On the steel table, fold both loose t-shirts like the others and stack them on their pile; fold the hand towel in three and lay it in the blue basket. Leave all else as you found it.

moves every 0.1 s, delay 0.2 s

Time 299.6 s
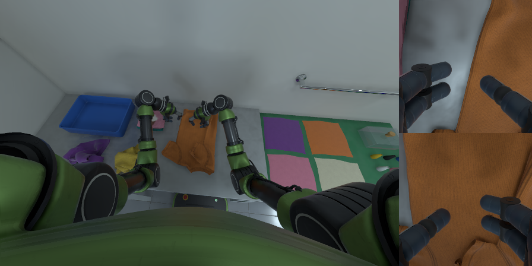C561 R493676363477597507597523500030t500476646i512523646m488523647e542649278 L456678366514598515599486500029t500524646i512478646m488478646e439654276 E505562

R488499542501504496500 L489500454499497504500
R485501537501504495500 L492501455499498504500
R482503534501504495500 L494503457498499504500
R480505529501504495500 L495504460498499504500
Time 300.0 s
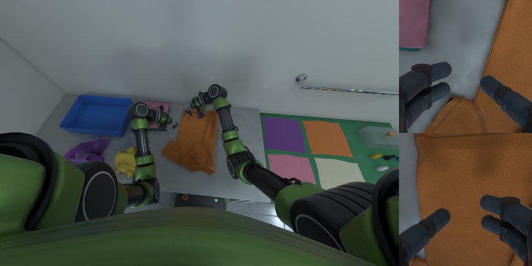C561 R490677378483598508598518495030t500476646i512523646m488523647e538642291 L451678350508598516599491504029t500524646i512478646m488478646e440657261 E505562

R479506526501503495500 L497505463498500503500
R480507522501503496500 L498505466498500503500
R480507519501502496500 L499505469
R482506516500502497500 L499504473498500502500
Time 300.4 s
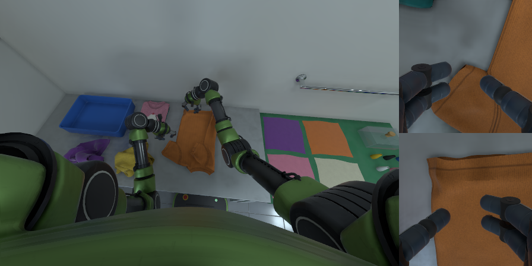C561 R483679388489599509599512491030t500476646i512523646m488523647e532634299 L450680337505599514600495505029t500524646i512478646m488478646e441657249 E505562

R485505513500502497500 L499503477
R488504510 L500503481499500502500
R490503507501501498500 L500502485
R493501505 L501502489
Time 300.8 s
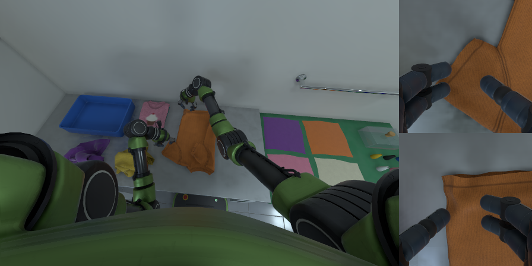C561 R477681394493599509599508489030t500476646i512523646m488523647e528628305 L449681329502599513600497505029t500524646i512478646m488478646e443656241 E505562

R496501503 L501500493
hold
R499499500
L500500498
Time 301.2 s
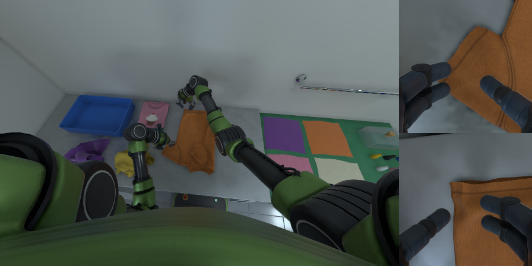C561 R475682396494599509599507489030t500476646i512523646m488523647e526625307 L449682327502599512600498505029t500524646i512478646m488478646e443656238 E505562

hold
hold
hold
hold
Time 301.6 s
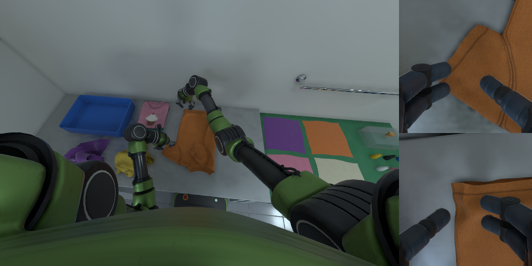C561 R475682396494599510599507489030t500476646i512523646m488523647e526625307 L449682326502599512600498505029t500524646i512478646m488478646e443656238 E505562

L501499500
R502499499 L502499500
hold
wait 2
R501501499500501499500 L500502499499500500500
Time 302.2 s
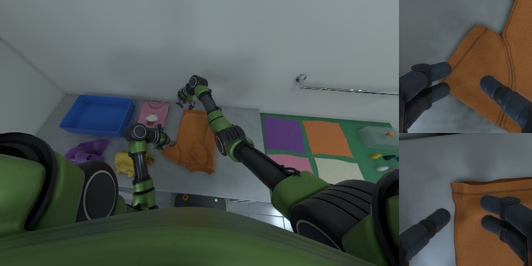C561 R475682396494599510599507489030t500476646i512523646m488523647e526625307 L449682327502599512600498505029t500524646i512478646m488478646e443656238 E505562

R501504499 L500505499499501500500
R500509499499500498500 L499510499498502501500
R500513500499500497500 L499513499497504501500
R500516500499500497500 L499516499496505501500
R500518500499500496500 L499518498496505501500
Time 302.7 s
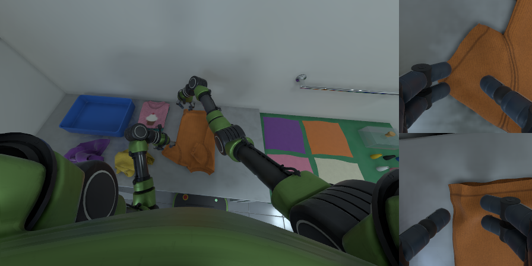C561 R475685396496600509599505488030t500476646i512523646m488523647e525624308 L448685327501599510600498503029t500524646i512478646m488478646e443656239 E505562

R500518500499500496500 L499519498496505501500
R500517500499501496500 L499518498497504501500
R500513499 L499514499497503500500
R500509499500500498500 L499509499498502500500
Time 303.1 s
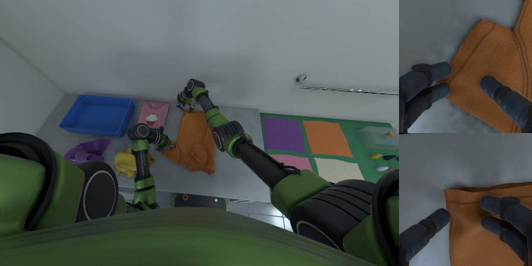C561 R475691396501600507599500488030t500476646i512523646m488523647e523620311 L448691326501600505600500497029t500524646i512478646m488478646e443656240 E505562

R501504499500500499500 L500504499
hold
Lm500499501
Lt500501500
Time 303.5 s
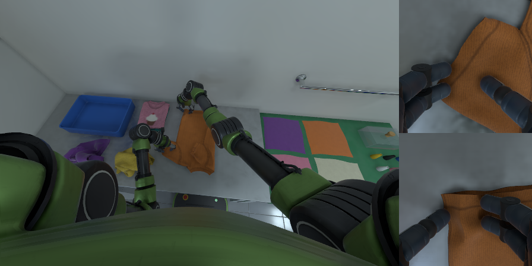C561 R475693396503600507599498488030t500476646i512523646m488523646e522618312 L448693326501600503600499495029t500524646i512478646m488478646e442656242 E505562

Lm500498501
Rm500501501
Rt500505500i500495500m500496501 Lt500495500i500505500m500504501
R502501498 L502502499
R503501498t500506500i500495500m500495500 L503502499t500495500i500505500
R504501498t500506500i500495500m500495500 L504502499t500495500i500505500m500504500
R505501498t500506500i500495500m500495500 L504502498t500495500i500505500m500504500
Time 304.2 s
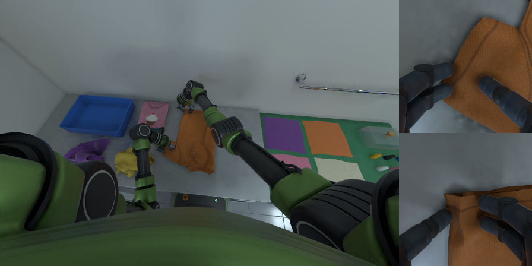C561 R475693397503600507599498488022t500480646i512519646m488519647e522618312 L448693326501600503600500495021t500520645i512481646m488481646e442656242 E505562

R505501498t500506500i500495500m500496500 L505502498t500496500i500505500m500504500
R505501498t500506500i500495500m500496501 L505502498t500496500i500505500m500503501
R505501498t500506500i500495500m500497501 L504502499t500496501i500505500m500503501
R505501498t500506500i500495500m500496501 L504502499t500497501i500505500m500503501
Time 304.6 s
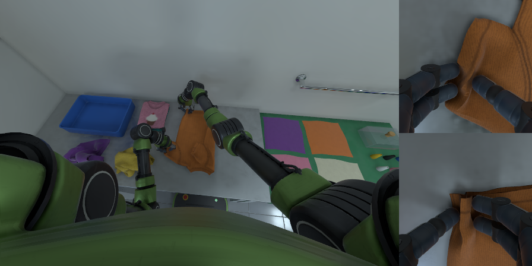C561 R477693396503600507599498488009t500487646i512514646m488513646e523619311 L449693326501600503600500495010t500514645i512487647m488486646e442656241 E505562

R505501498t500506499i500495500m500496500 L504502499t500496501i500505500m500503501
Rt500506499i500495500m500496500 Lt500495500i500505500m500504501
Rt500506499i500494499m500496500 Lt500495500i500505500m500504500
Rt500501499i500494499m500496500 Lt500495500i500506500m500505500
